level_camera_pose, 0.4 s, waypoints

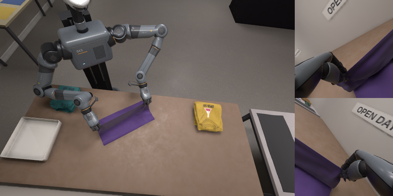R -267 949 295, 11 98 -18, 52 -21 -83, 0, tips 16 43 124, 24 53 126, 6 50 126, -13 48 121. L 53 962 496, 9 97 -21, -43 23 87, 0, tips 16 -39 125, 24 -51 125, 6 -50 126, -13 -48 121. Base. Camera 1085, 6 87 49, 100 -7 0
R433737324511598482552479417000t500500500i500500500m500500500r500500500 L513740374509597479457523587000t500500500i500500500m500500500r500500500 B500500500

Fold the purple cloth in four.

R437731317510598483552480417000t504531485i498481491m500489494r499500500 L518733367508598481456521587000t506468485i498520491m500510494
